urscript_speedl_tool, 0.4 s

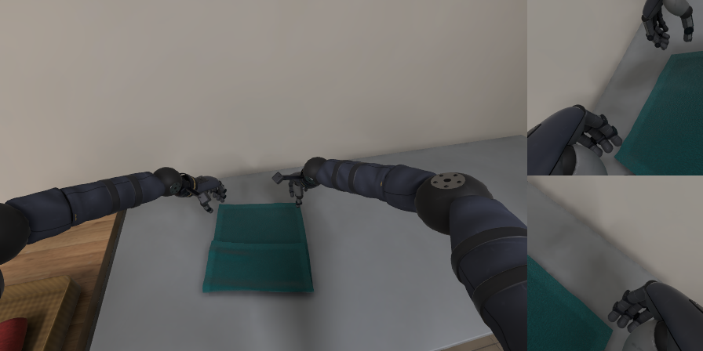R 111 599 592, 1 100 -4, -16 4 99, 36, tips 15 21 124, 21 72 125, 4 72 125, -12 73 122, -28 75 109. L -156 581 550, 8 99 9, -53 12 -84, 36, tips 15 -21 124, 21 -72 125, 4 -72 125, -13 -73 122, -28 -75 109. Base. Head 0 40. Camera 1464, 0 64 77, 100 0 0

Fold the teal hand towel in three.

speedl(in_tool([0.000, 0.000, 0.000, 0.00, 0.00, 0.00]), a=5) # right
rq_move(160) # right
set_thumb([0.000, 0.000, 0.000]) # right
set_index([0.000, 0.000, 0.000]) # right
set_middle([0.000, 0.000, 0.000]) # right
set_ring([0.000, 0.000, 0.000]) # right
set_little([0.000, 0.000, 0.000]) # right
speedl(in_tool([-0.012, -0.057, 0.032, -0.22, -0.06, -0.62]), a=5) # left
rq_move(160) # left
set_thumb([0.000, 0.000, 0.000]) # left
set_index([0.000, 0.000, 0.000]) # left
set_middle([0.000, 0.000, 0.000]) # left
set_ring([0.000, 0.000, 0.000]) # left
set_little([0.000, 0.000, 0.000]) # left
set_base([0.000, 0.000, 0.000])
set_head([0.00, 0.00])
